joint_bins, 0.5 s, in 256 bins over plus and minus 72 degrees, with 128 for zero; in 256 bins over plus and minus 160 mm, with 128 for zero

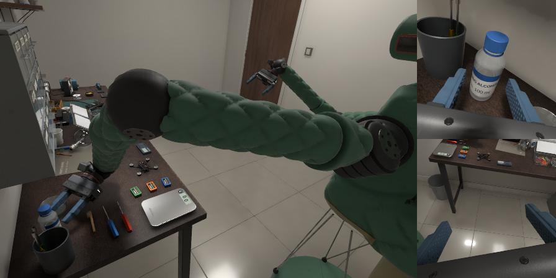R joints 59 35 -36 104 105 -79 126, 770 -68 303, -3 85 -52, 93 21 30, 110. L joints -43 113 0 89 -119 99 142, 517 941 61, -53 78 -34, 83 56 0, 60. Torso joints 547. Camera -86 846 586, 72 -51 -46, -55 -83 7

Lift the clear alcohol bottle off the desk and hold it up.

128 128 128 128 128 128 128 255 128 125 125 125 125 124 127 139 128
